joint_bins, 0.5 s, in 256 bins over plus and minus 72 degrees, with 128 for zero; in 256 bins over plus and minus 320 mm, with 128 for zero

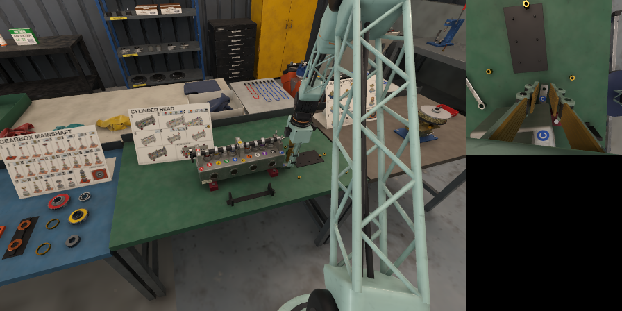R joints 24 50 105 0 25 -101, 727 -316 856, 0 0 -100, -97 23 0, 29. Torso joints 186. Base. Head -16 43. Camera 60 187 1621, 70 -20 -68, -27 -96 0

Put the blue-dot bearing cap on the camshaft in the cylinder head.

128 130 128 128 126 128 16 128 128 128 128 128 128
